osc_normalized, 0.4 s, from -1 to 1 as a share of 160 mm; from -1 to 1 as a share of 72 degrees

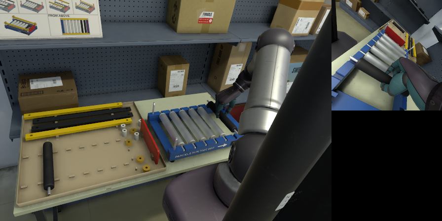R 493 -288 87, 0 1 -100, 0 100 1, 15, tips 14 26 124, 15 67 125, 7 45 62, -10 43 56, -22 42 51. Base. Camera -157 358 710, 71 -38 -59, -39 -91 13

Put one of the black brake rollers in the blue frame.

[0.003, 0.008, -0.001, 0.000, 0.000, 0.000, 0.99, 0.000, 0.000, 0.000, 0.000, 0.000, 0.000, 0.000, 0.000, 0.000, 0.000, 0.000, 0.000, 0.000, 0.000, 0.000, 0.000, 0.000, 0.000]
